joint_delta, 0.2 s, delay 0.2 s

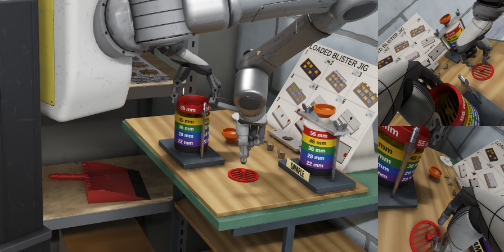R joints 91 48 -116 117 -153 42 -82, 526 -119 70, 0 0 -100, 89 46 0, 14, tips 15 30 134, 16 72 135, 7 46 80, -11 43 71. L joints 42 42 -58 134 33 -81 49, 514 56 170, 0 0 -100, -80 61 0, 87, tips 10 1 134, 25 -101 136, 7 -104 135, -11 -100 131. Torso joints 820. Base. Camera -668 -1013 685, 69 63 -34, 69 -72 6

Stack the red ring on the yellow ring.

R471490505485477503503494t500501500i500498500m500501500r500500501 L493502497498494506497485t498474500i499515501m500508500r500505500 B500500500
